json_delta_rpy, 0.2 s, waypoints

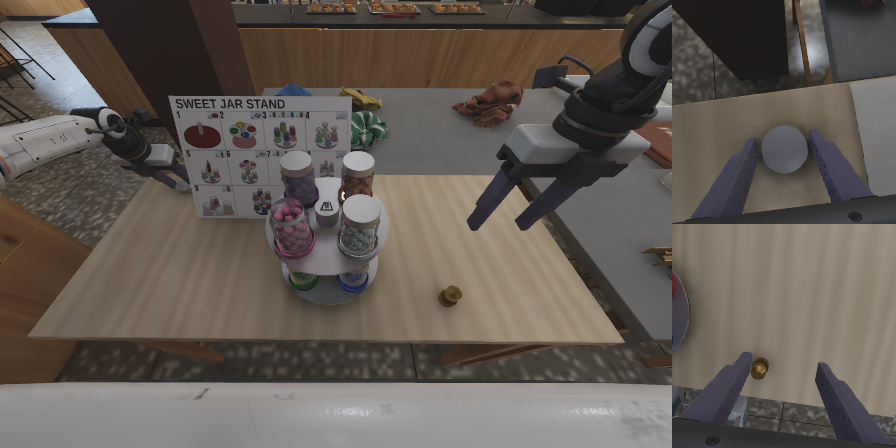R 384 -284 188, 0 0 -100, 0 -100 0, 76. L 664 474 19, 35 0 -94, 1 -100 0, 60. Base. Head 0 53. Camera 144 0 496, 60 0 -80, 0 -100 0

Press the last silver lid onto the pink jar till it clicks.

{"right": {"position": {"x": 0.2, "y": 0.0, "z": 0.0}}, "left": {"position": {"x": -0.1, "y": 0.2, "z": 0.2}, "grip": 0.33}, "base": {"forward": -0.2, "left": 0.0, "turn_left": 0.0}}
